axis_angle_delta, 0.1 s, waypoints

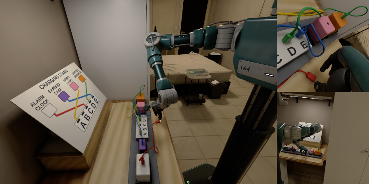R 361 -232 66, -15 0 -99, 5 -100 -1, 13, tips 14 27 125, 15 66 125, 6 44 74, -10 40 66, -21 39 59. Base. Camera 628 283 556, -25 -84 -49, -95 31 -5

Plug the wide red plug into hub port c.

position: 0.2 -0.6 -1.0; rotation: -0.23 0.95 0.21 1.2; gripper: 1.3; thumb: 0.0 0.0 0.0; index: 0.0 0.0 0.0; middle: 0.0 0.0 -0.1; ring: 0.0 0.0 -0.1; little: 0.0 0.0 0.0
base: 0.0 0.0 0.0
